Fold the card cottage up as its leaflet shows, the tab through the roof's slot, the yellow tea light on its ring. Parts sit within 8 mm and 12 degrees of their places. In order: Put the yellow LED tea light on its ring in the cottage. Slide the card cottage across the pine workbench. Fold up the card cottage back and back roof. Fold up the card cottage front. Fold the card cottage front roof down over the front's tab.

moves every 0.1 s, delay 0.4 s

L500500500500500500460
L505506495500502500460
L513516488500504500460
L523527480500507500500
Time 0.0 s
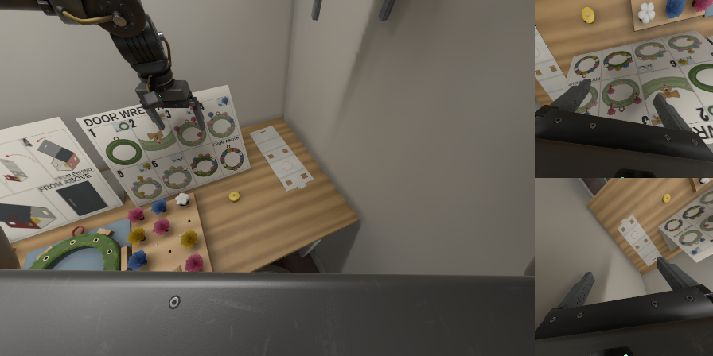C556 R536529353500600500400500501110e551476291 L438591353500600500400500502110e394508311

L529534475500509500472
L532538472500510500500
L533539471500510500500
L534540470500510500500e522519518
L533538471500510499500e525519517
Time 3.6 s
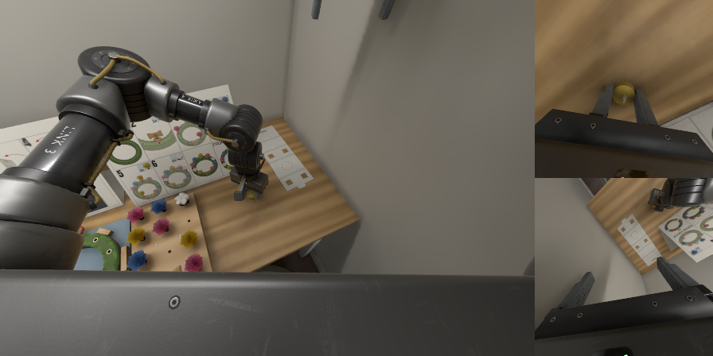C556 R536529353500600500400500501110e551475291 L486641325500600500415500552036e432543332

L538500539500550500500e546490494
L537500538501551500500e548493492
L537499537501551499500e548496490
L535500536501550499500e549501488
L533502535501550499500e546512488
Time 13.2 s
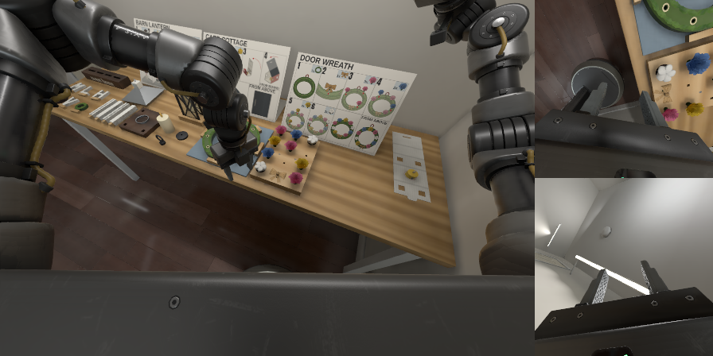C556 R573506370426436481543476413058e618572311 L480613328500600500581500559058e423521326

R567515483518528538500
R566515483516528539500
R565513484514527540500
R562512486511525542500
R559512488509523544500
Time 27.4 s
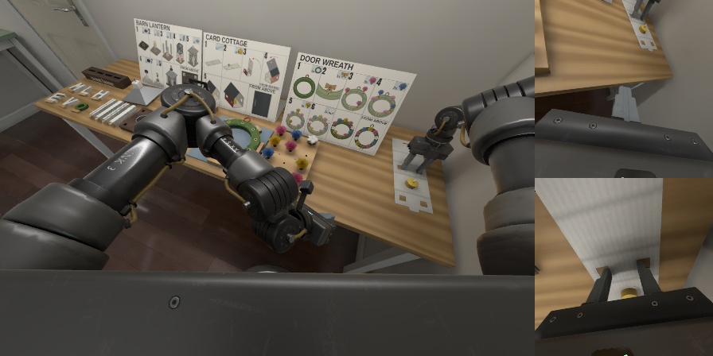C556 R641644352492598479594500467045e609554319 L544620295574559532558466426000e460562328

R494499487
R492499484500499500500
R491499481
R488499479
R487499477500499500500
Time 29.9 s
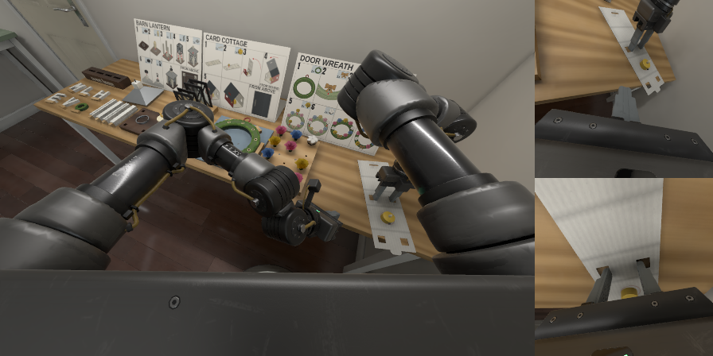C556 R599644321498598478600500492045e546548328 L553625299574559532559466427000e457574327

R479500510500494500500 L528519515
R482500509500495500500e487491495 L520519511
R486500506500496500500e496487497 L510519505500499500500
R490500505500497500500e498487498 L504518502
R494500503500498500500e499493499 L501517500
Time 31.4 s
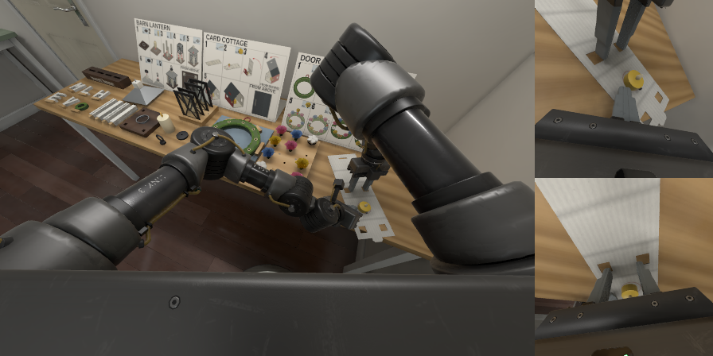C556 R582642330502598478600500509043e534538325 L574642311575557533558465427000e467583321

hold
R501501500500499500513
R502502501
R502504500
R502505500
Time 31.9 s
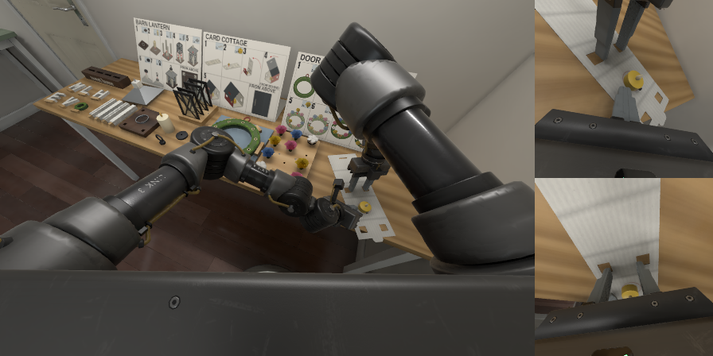C556 R582641330502598478600500509043e534538324 L574641311576556533558465427000e466583321

R501507500
R500506500
R500504500
R500503500500500500487
hold
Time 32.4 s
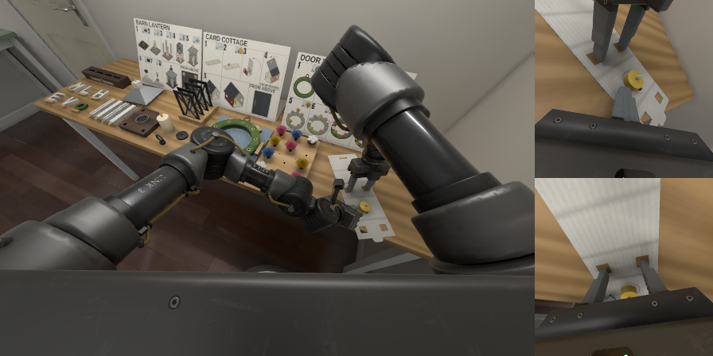C556 R582643330502597478600500510056e535540325 L574641311576557533558465427000e466583321

hold
hold
hold
hold
R500502500500500500497 L500507500499500502500
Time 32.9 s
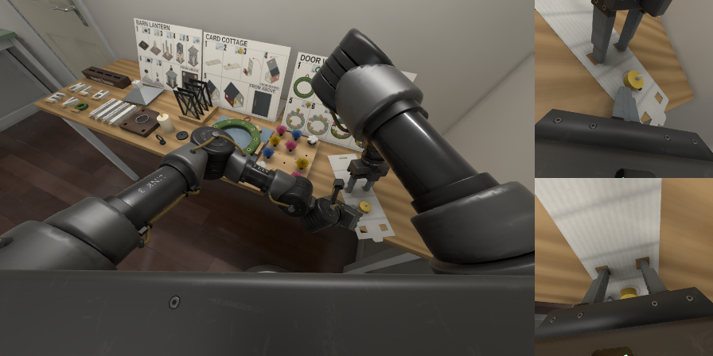C556 R582644330502598478600500510048e535540325 L574641311576556533558465427000e466583321

L501511500498500504500
R500501500 L501512500
hold
R500498500 L498511502
R500495500499500500500
R500492499
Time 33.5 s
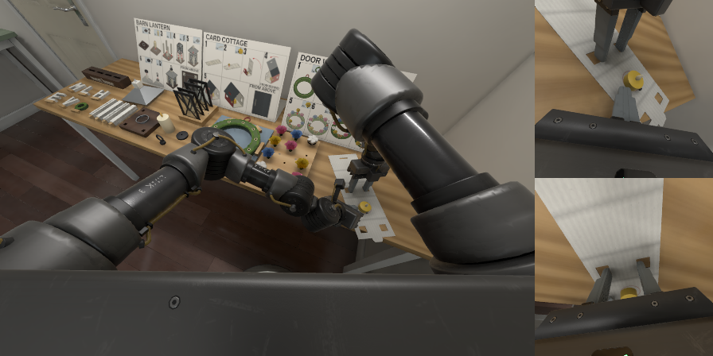C556 R583644330502598478599500510045e535540325 L575642311575558533559465427000e467583321

R500491498e499489498
R500491497e499488498
R500492497500500500509e500490498
hold
hold
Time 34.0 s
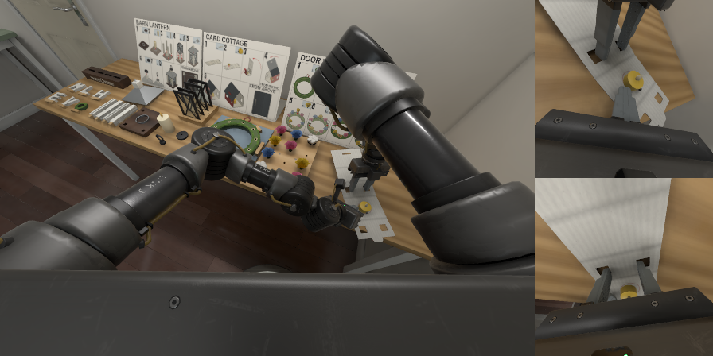C556 R583641329503598478599500510045e535538325 L575642311575557533559465427000e467583321

R501500501
hold
R502505502
R501509503
R501513504
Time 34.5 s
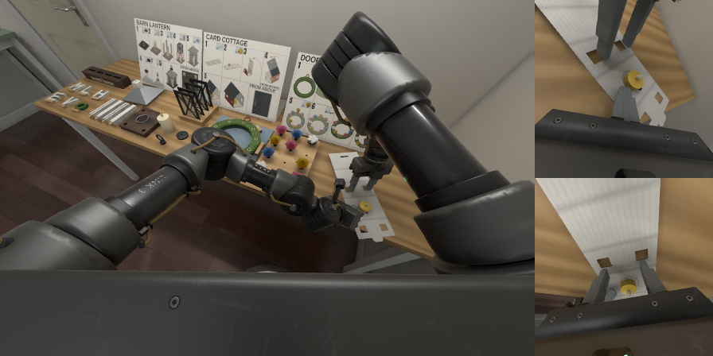C556 R582639329503598478599499510054e534535324 L575642311575557533559465427000e467583321

R500512505
R500509503
hold
hold
R501501501500500500488
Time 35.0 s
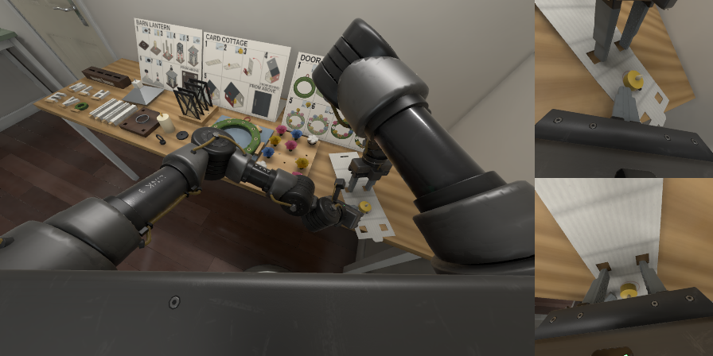C556 R583642330503598478599500510054e535538325 L575642311575558533559465427000e467583321

hold
hold
hold
hold
hold
hold
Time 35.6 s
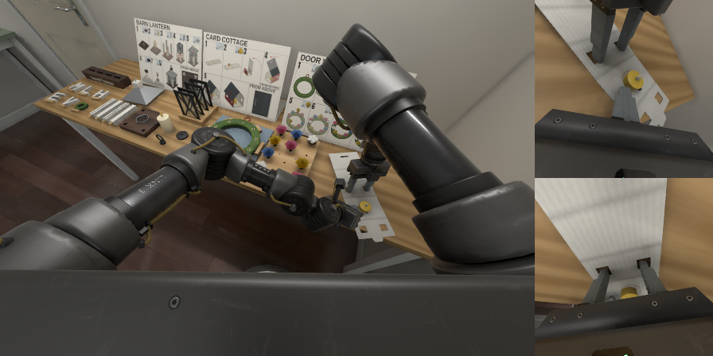C556 R582643330503598478599499510046e535539325 L575642311575558533559465427000e467583321

hold
R502501502
R502502502
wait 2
R502498502502500501500
R502495501504500501500
R502493501509500501500
R502493500512500501500e498486497
R502493499515500501500e500485497
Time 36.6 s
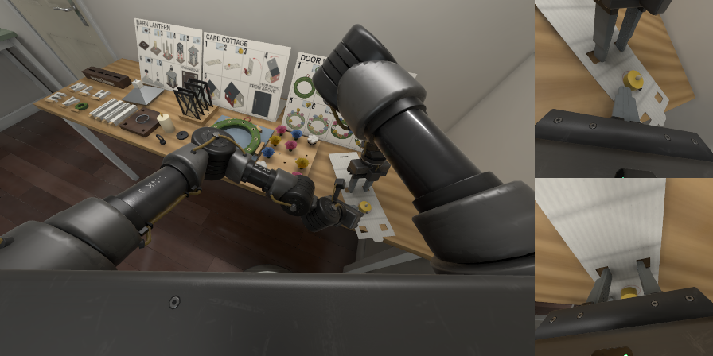C556 R583643330503598478600500510045e536539325 L575642311575558533559465427000e467583321

R502494498515500502500
R502495498515500502500
R501496497514500502500
R501496496514500502500
R501497496514500502500
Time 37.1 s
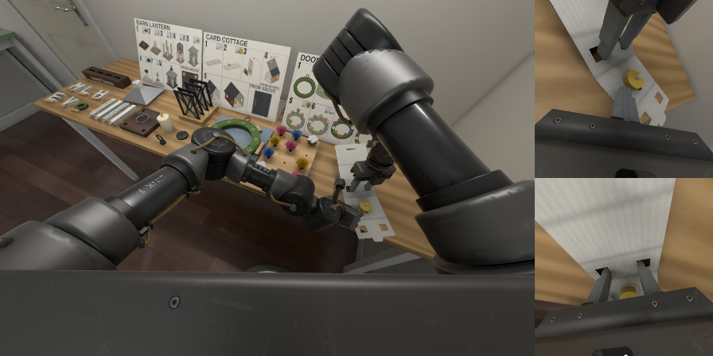C556 R583640329501600498600500510045e535533324 L575642311575558533559465427000e467583321

R501497495515500502500
R501498495515499502500
R501498495514500502500
R501499495513500502500
R501499494511500502500
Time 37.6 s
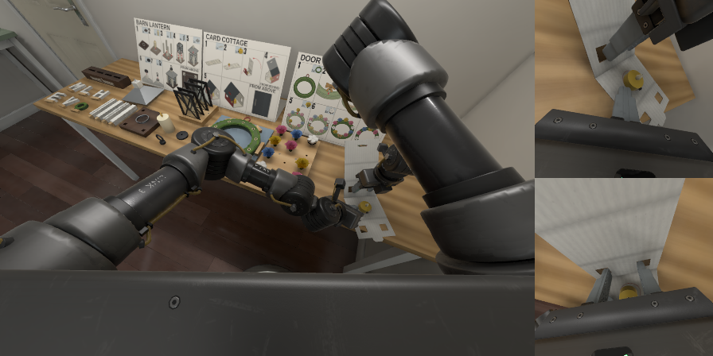C556 R583639328498598521600500510045e538532325 L575642311575558533559465427000e467583321

R502498493509500501515
R501499495505500501500
R501500497
hold
R500500501498501501500
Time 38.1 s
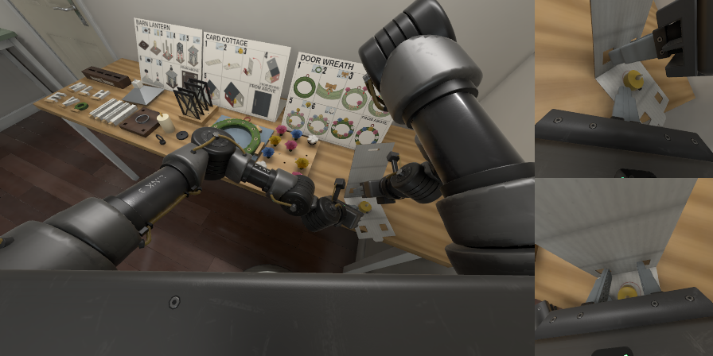C556 R583637325496590543599500510045e553533328 L575642311575558533559465427000e467583321

R503495500494508505500
R508488499488517510525
R513483498482525515500
R518482501478530518500e498470492
R525486505477533518500
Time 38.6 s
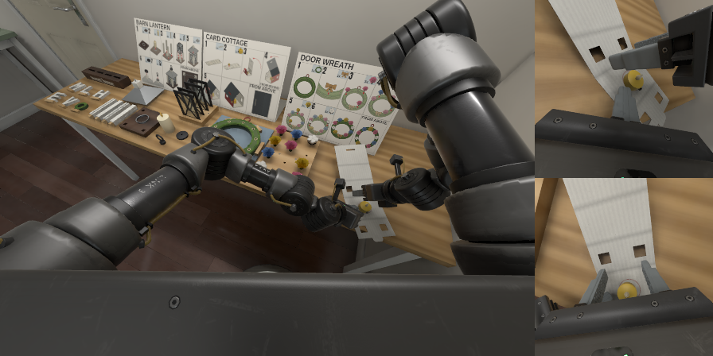C556 R583636324495590543600502507060e559532328 L575642311575558533559465427000e467583321

R531489509476534519500
R534494511476534519500
R533496513476534520523
R528501514476534519500
R520505515476534520500
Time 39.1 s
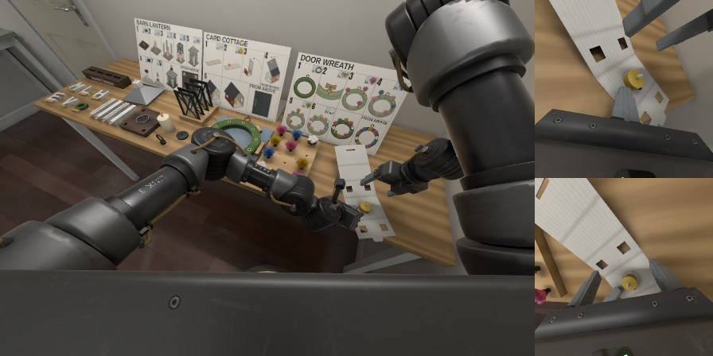C556 R593629325483597517587522456085e561521326 L575642311575558533559465427000e467583321

R509513515476534520500
R501518515477532519500
R495519513480528516500
R494515511485522512500
R496508506491513507500
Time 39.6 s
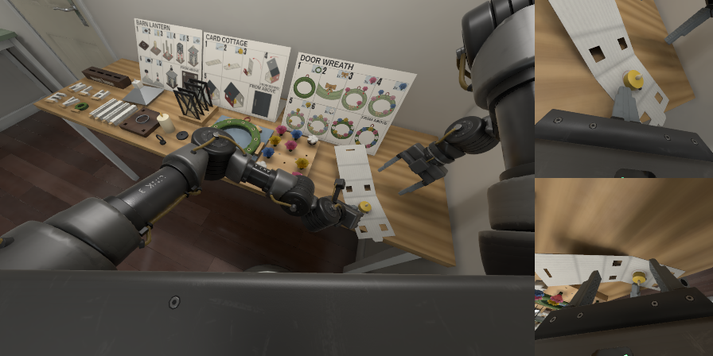C556 R604629331455589496541517410087e591525323 L575642311575558533559465427000e467583321

R498504503
R500501502
hold
hold
R497507501501501500500
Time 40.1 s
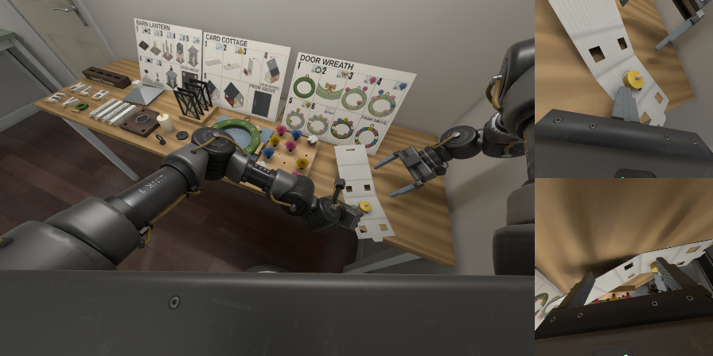C556 R602635334439579493510499401108e607535319 L575642311575558533559465427000e467583321

R493512501501502500500
R491515500
R492513500
R493512500500501500500
R493510500500501500483
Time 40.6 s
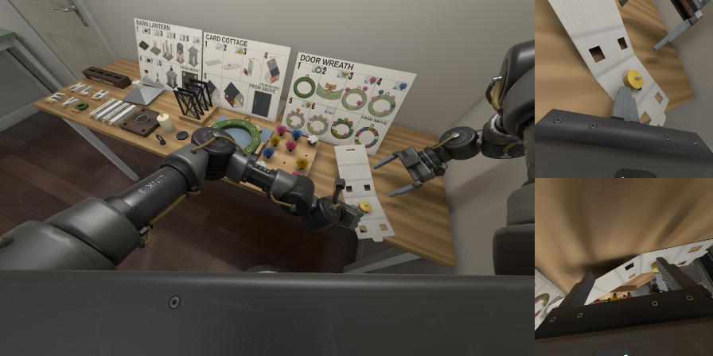C556 R600637335439579495509501400108e607536320 L575642311575558533559465427000e467583321

R496507496e500500500
R499503493500500500467e502499499
R502501490
R502500490500500500467
R500501490
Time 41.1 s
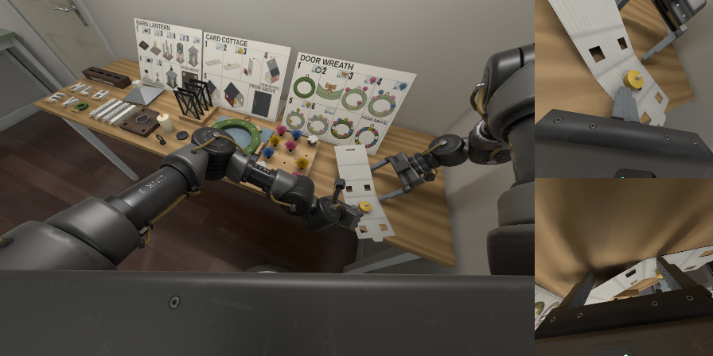C556 R597642334439579496508501400105e605538321 L575642311575558533559465427000e467583321

R498501489499500500479
R496502487
R496501488499499501481
R496501489
R497501489500499500494
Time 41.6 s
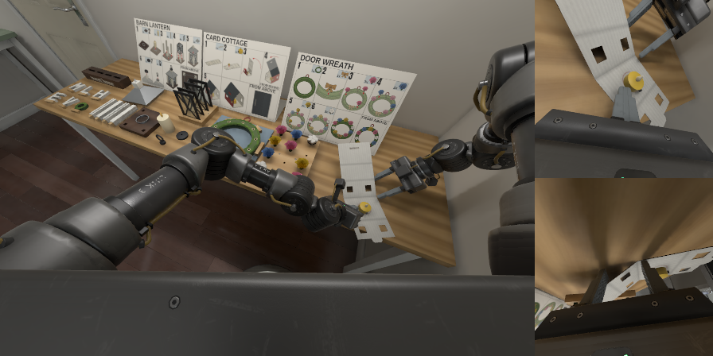C556 R597642329439579496507501400044e604537321 L575642311575558533559465427000e467583321

R498501493
R499502497
R500503499
R500505499
R500507499
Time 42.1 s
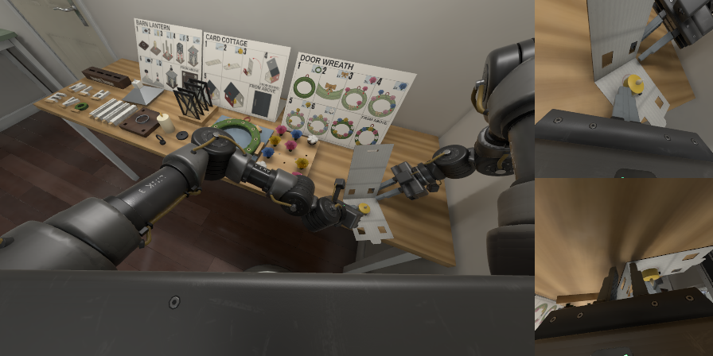C556 R595641324439579496508501400021e603536322 L575642311575558533559465427000e467583321

R500507500
R500506500
hold
hold
R499502499499502500500
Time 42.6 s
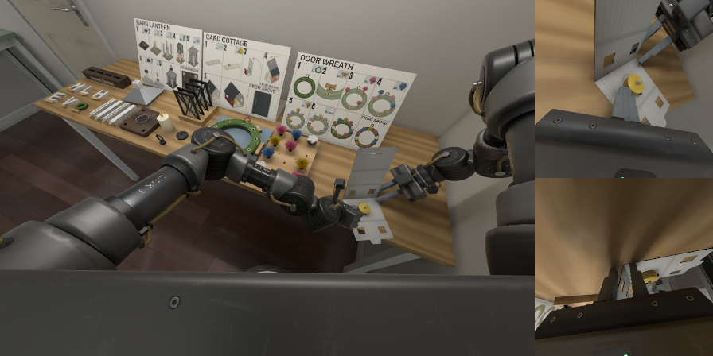C556 R595643323439579496508501400022e603537322 L575642311575558533559465427000e467583321

R498499498499503500500
R497502497500503500500
R497505498
R497506499
hold
hold
